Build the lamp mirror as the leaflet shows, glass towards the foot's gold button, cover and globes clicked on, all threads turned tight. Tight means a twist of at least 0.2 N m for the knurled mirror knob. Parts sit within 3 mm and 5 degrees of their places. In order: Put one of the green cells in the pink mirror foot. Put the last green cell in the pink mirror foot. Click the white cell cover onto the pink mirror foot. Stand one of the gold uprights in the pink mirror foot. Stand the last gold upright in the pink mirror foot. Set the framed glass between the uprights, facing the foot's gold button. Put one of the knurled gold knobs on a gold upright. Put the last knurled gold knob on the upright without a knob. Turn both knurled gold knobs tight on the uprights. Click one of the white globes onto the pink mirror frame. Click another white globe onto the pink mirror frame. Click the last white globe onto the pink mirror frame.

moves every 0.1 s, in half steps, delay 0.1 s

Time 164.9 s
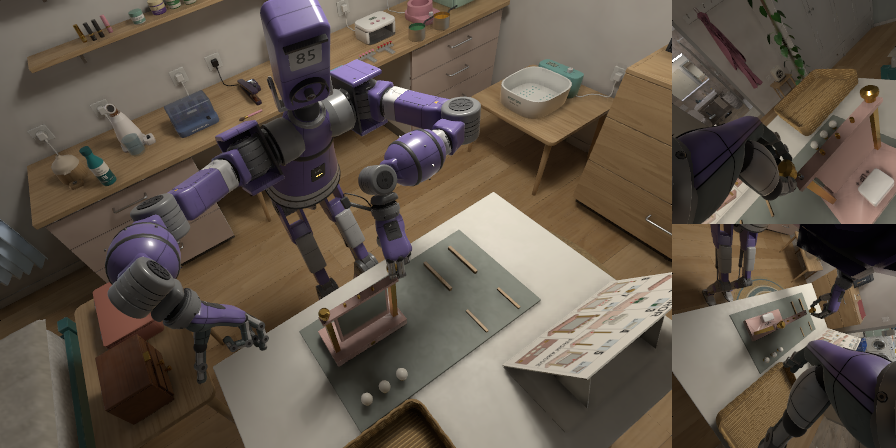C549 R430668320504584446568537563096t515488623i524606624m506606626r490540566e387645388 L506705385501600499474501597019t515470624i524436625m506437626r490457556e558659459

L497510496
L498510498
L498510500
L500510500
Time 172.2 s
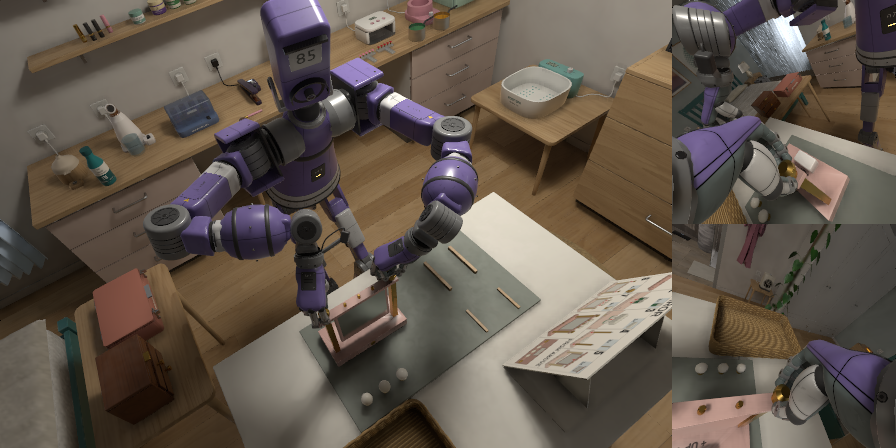C549 R464709361501600500482500402019t514529624i524563626m507564625r490543556e393651384 L506710385499600500600501493019t516471624i523436625m506438626r490457556e549666449

R500500502500552502500t503514496m499493497e551490490 L500500500500552498500
R500500502500534502500t502513496m499493498 L500500500500534498500
R500500500500522500500i499493498e520486499 L500500500500522498500t499483495i499509497m500508497
R500500500500510500500t502515496
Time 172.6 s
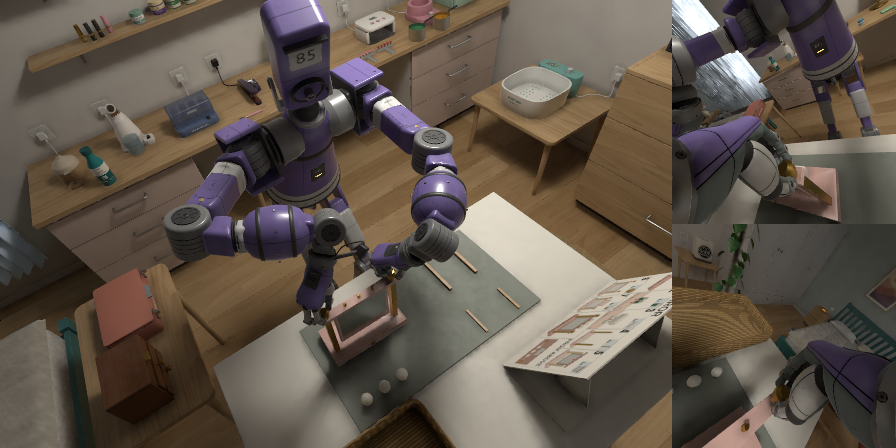C549 R464709361500600500445500416020t515529624i524564626m506564625r490543556e404649382 L505710385498600500589501455019t516471624i523435625m506437626r490457556e537666441

Rt502517495i499492497m500492497
L500500500500500498500
hold
Rt502512497i499494499m500494498 Lt500489497i499506498m500505498
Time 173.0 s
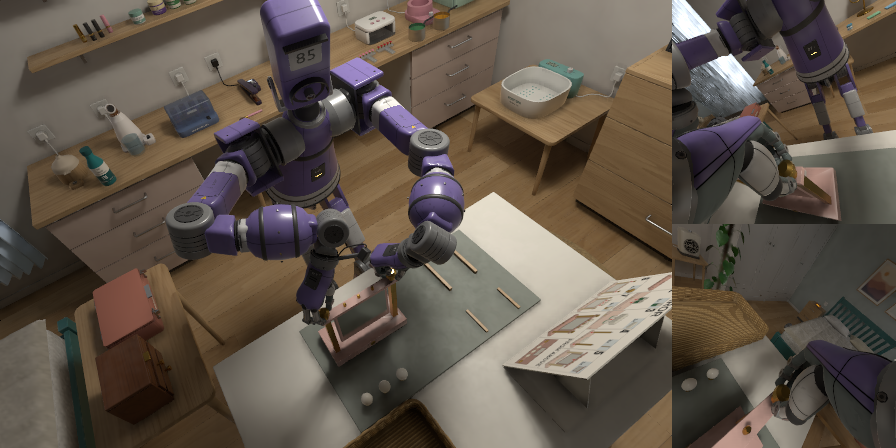C549 R464709361500600500441500419019t515529624i524563625m506564625r490543556e405648382 L505710385499600500587500451019t515471624i523436625m506437626r490457556e535666440

Rt500503500i500498500m500498500 L502500500t500497499i500502499m500502499
R500500502502498500500t500499500i500501500m500501500 L502500500502500498500t500501500i500499500m500499500
R500500502502496500500t500499500i500501500m500501500 L502500498502496498500t500501500i500499500m500499500
R500500500500492500500t500499500i500502500m500502500 L500500500500492498500t500501500i500498500m500498500
R500500500500484500500t500498500i500502500m500502500 L500500500500484500500t500502500i500498500m500497500
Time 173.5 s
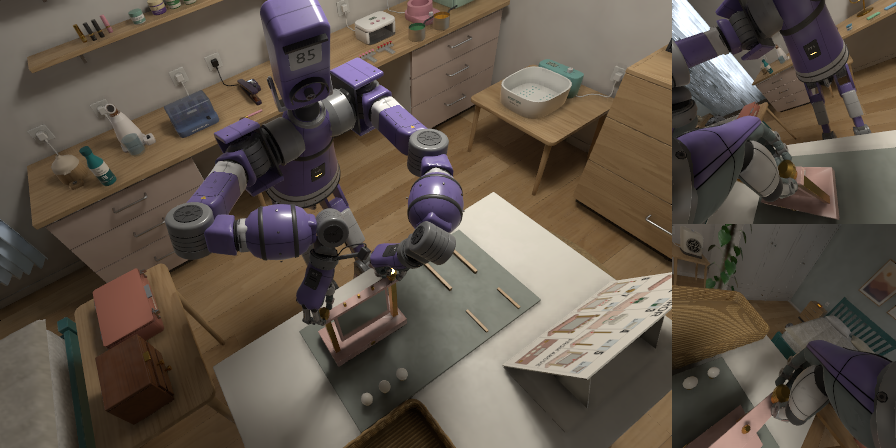C549 R464709362500600501443500418023t515527625i524565626m506566626r490543556e405648382 L506710384501600500588500452023t515473625i523434625m506436626r490457556e535665440

R500500500500474500500t500496500i500504500m500504500 L500500500500474500500t500504500i500496500m500496500e532498519
R500500500500458498500t500497500 L500500500498458500500t500503500i500498500m500496500
R500500500500440498500 L500500500498440500500m500497500r500502505
R500500500500422500500r500499504e425510522 L500500500500422500500r500501505e572500557
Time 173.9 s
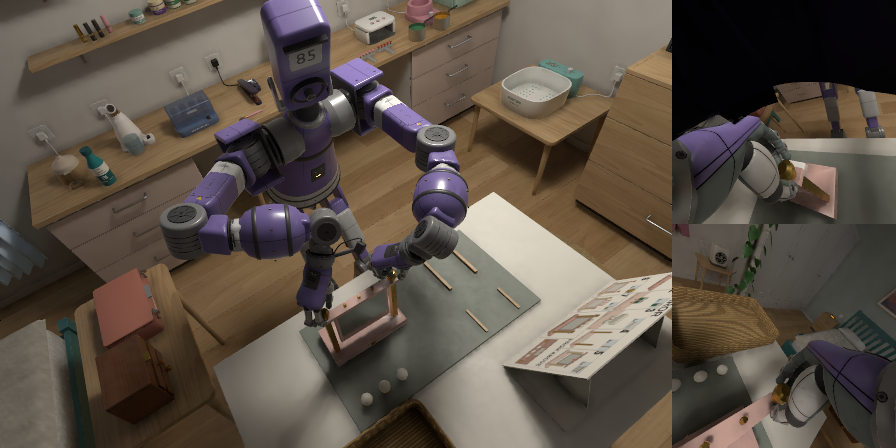C549 R464710361500600500459500409030t515524625i524569626m506569626r490543556e400649383 L506710384501600500595499470030t515476625i523431625m506432626r490457556e542665444

R500500500500410500500i499500500r500498506 L500500502500410502500r500500506
R498500500500398498500r500498507 L502500502498398502500r500501506e572480571
R498502502500398498500r500499505 L500500500498398500500
R498500500500404498500r500500504 L498498500498402500500e537440551
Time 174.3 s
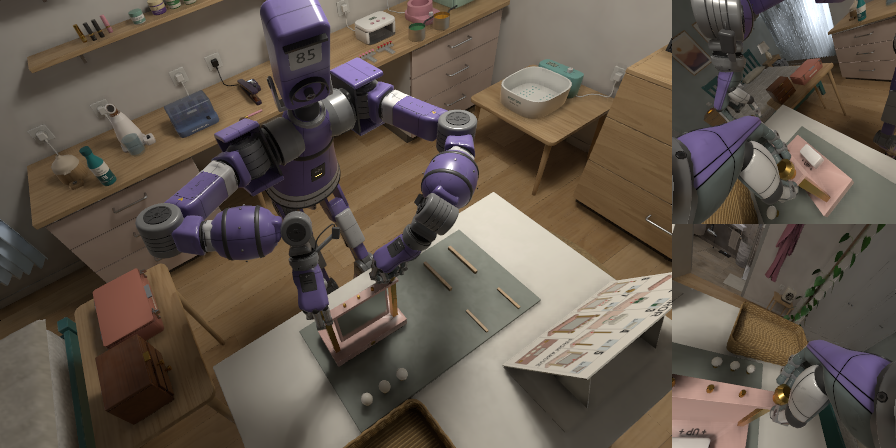C549 R464710362500600501522501403031t515524625i524569626m506570626r490541562e383653388 L506710384501600501595498533031t515476625i523431625m506430626r490459563e557664457

R500500498500412500500 L498498500498412502500r500500501
R500500498502416500500 L500498500498416502500
R500502498502420498500 L500500500498420502500
R500500498500420498500 L498500500498420500500e491476495
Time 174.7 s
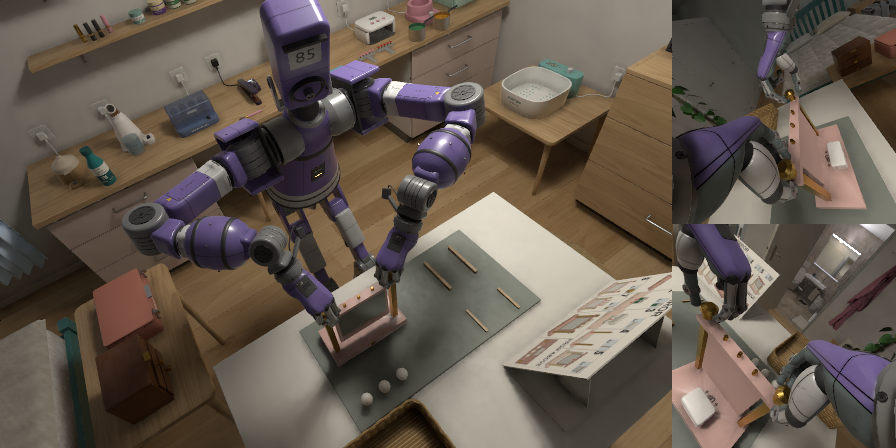C549 R464710362499600501578501437031t515524625i523569626m506570626r490541566e372657394 L506710385501600500554499584031t515476625i523431625m506430626r490460566e561652465

R498500498500416498500e511498492 L498500500500416500500e491518481
R500500500500412500500 L500500498500410502500
R502498498500406500500 L503498495498404500500
R500502500500400500500 L502500498500400498500
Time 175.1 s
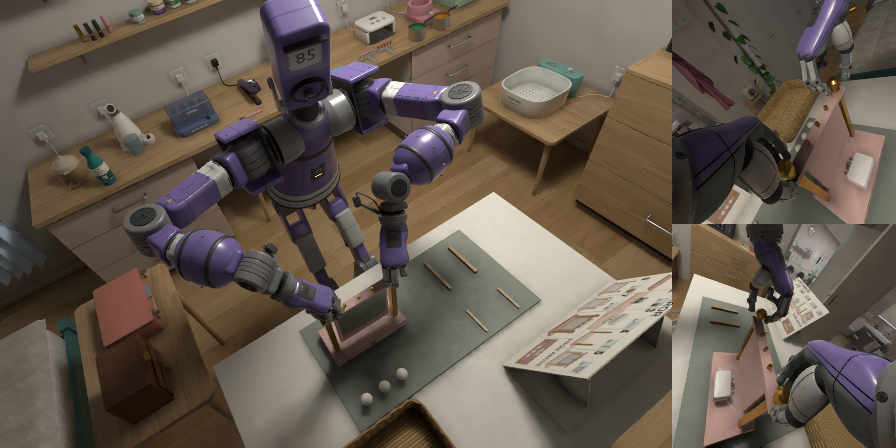C549 R464709361500600500600500493031t515524625i523569626m506570626r490541566e374658393 L505710385500600500496500600031t515476625i523431625m506430626r490460566e559651461

R500500500500392498500 L500500498500392500500
R502500502500390498500 L500500498500390500500e423492436
R502500502500394500500 L500500500500394498500e417488441
R500500500500404500500 L500498500500404498500
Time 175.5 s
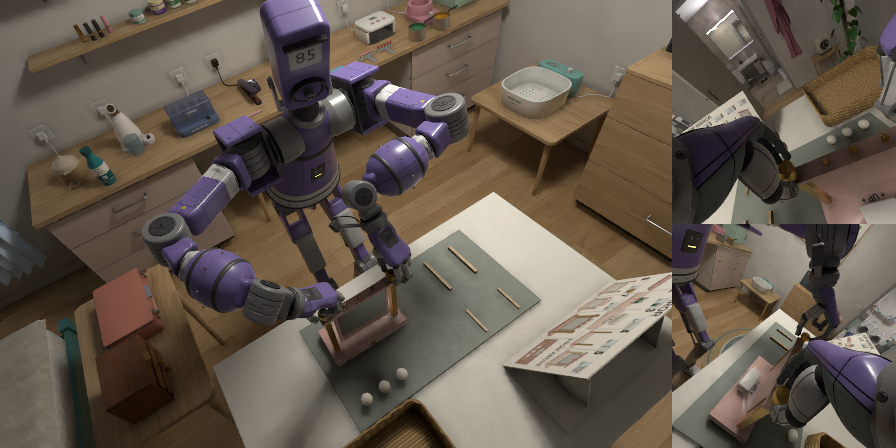C549 R464709361500600500577499564031t515524625i523569626m506570626r490541566e388659385 L506710384500600500428500570031t515476625i523431625m506430626r490460566e546649449

R500502502500416500500 L498500502500416500500e437510460
R500502502498432502500 L498500502502432500500
R500500500498452502500e543492493 L500500500502452500500
R500500500500468502500 L498502500500468500500
